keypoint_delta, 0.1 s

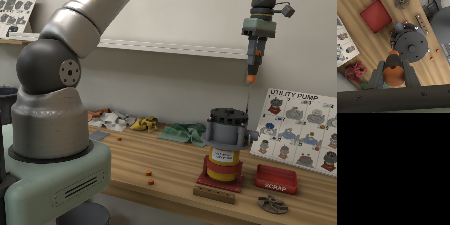R 268 50 893, -1 100 0, -76 -1 -65, 31. Base. Camera 448, 2 25 97, 100 -7 0

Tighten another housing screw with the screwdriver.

R500500502476500504525500493 B500500500
